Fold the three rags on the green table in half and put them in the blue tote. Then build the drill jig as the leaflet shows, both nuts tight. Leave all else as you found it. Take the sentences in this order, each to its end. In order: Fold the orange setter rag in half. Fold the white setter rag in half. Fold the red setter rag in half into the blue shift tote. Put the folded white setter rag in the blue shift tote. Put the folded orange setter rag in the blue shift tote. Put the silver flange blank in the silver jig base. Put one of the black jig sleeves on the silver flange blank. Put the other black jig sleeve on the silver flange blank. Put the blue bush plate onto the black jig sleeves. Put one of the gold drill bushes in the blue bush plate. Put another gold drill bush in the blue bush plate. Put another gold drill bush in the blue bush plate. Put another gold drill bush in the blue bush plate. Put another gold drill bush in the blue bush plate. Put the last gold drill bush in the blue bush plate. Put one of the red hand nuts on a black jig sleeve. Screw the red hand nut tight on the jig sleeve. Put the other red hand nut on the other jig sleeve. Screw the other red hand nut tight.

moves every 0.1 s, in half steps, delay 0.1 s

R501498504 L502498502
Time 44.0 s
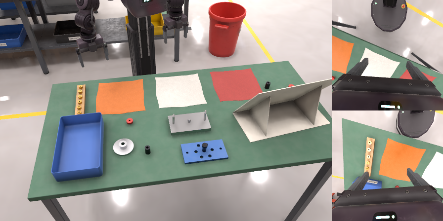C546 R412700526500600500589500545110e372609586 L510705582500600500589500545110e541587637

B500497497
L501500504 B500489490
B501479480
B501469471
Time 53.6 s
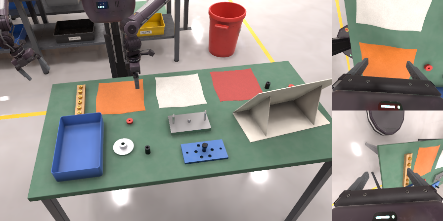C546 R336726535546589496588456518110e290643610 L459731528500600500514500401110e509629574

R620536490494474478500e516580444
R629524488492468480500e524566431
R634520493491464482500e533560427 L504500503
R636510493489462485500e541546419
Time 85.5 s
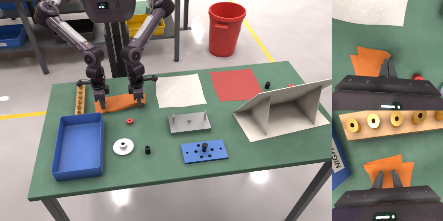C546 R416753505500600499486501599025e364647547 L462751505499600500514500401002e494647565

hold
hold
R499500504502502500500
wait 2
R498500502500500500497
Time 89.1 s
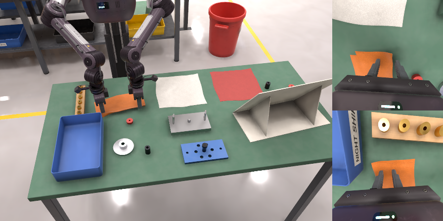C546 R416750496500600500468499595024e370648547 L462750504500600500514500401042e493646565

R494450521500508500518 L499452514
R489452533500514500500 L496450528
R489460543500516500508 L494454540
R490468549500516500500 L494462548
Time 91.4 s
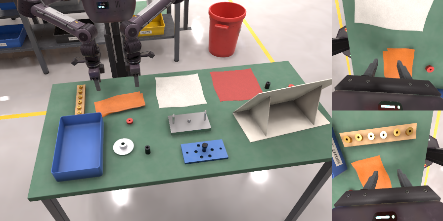C546 R411733522500600500486500599055e347637550 L459733528500600500514500401054e510634573

B500519500
B500530500
B500539501
B500546501
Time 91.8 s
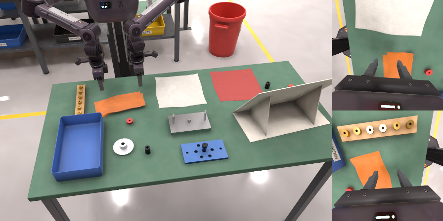C546 R417734523501600500486500599055e355637551 L465733529501600500514500401054e517634574

B499552501
B499557501
B500559501
B500561501
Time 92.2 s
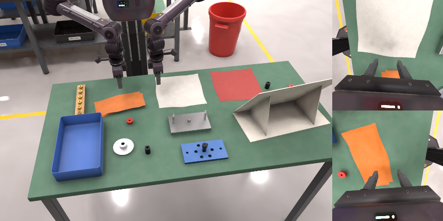C546 R441734526500600500485500599055e378637554 L489733532500600500514500401054e540634577

B500561501
B500559501
B500555501
B499549501
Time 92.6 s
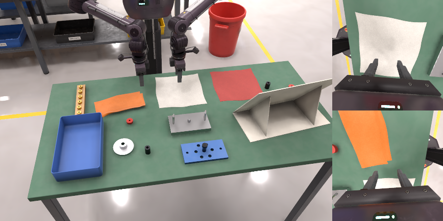C546 R468733530500600500485500599055e404637558 L516733536500600500514500401054e566634581

B499542500
B500535500
B500526500
B500516500
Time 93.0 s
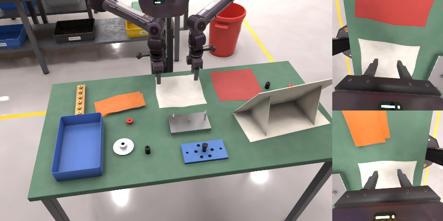C546 R487733533500600500485500599055e424637560 L535733539500600500514500401054e586634584

hold
hold
hold
hold
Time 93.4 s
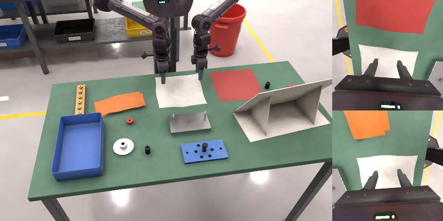C546 R491733533500600500485500599055e428637561 L539733540500600500515500401054e590634585

hold
hold
R502504502 L502506502
R498512500 L498512500
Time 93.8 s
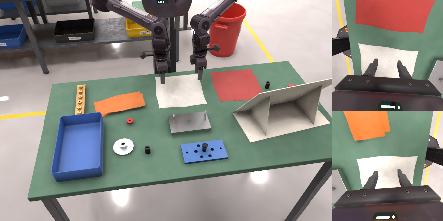C546 R491733533500600500485500599055e428637561 L539733540500600500514500401054e590634585

R496520499 L498520500
R498526500500502500500 L498528498
R500534500 L500536498
R500540498 L502542498
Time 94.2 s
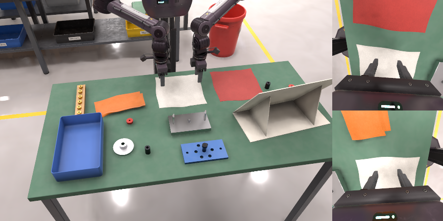C546 R491738533500600500485500599055e428639560 L539738539500600500514500401054e589636584

R500544498 L502542498
R500542500 L498542500
R500536502500502500500 L498538500
R500530502 L500530500498502500500
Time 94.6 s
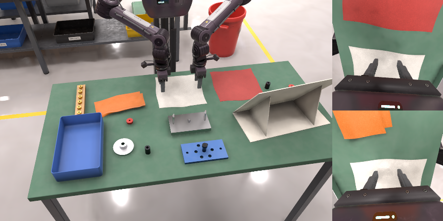C546 R491747532500600500486500599055e430645559 L539747538500600501514500401054e587642582

R500522502 L500522502
R500514502 L501514504
R500506502 L501508504
L500502502
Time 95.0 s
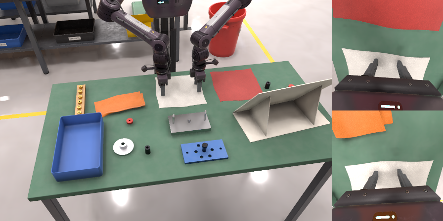C546 R491753532500600500487500599055e432648559 L539753538500600500514500401054e586645581

hold
hold
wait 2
R498500502
R498502502 L500502502
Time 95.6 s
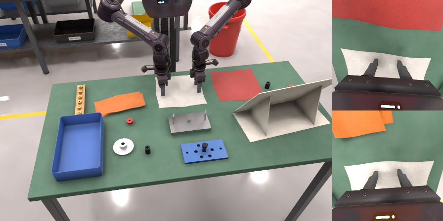C546 R491753532500600500487500599055e432648559 L539753538500600500514500401054e586646581

R500502502 L500504502
R500502502 L500506502
R500502502
R500502502
